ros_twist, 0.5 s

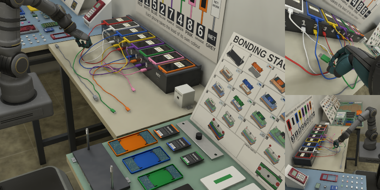R 423 168 63, 13 19 -97, 70 -71 -4, 0, tips 15 33 91, 16 46 92, 5 37 56. Base. Camera -89 -1355 802, 41 74 -54, 88 -47 2

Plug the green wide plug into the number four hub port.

twist: {linear: {x: 0.089, y: -0.109, z: -0.020}, angular: {x: -0.02, y: -0.04, z: -1.02}}
gripper: {position: 0.000}
thumb: {thumb_x: 0.000, thumb_y: 0.000, thumb_z: 0.000}
index: {index_x: 0.000, index_y: 0.000, index_z: 0.000}
middle: {middle_x: 0.000, middle_y: 0.000, middle_z: 0.000}
cmd_vel: {linear: {x: 0.000, y: 0.000}, angular: {z: 0.000}}
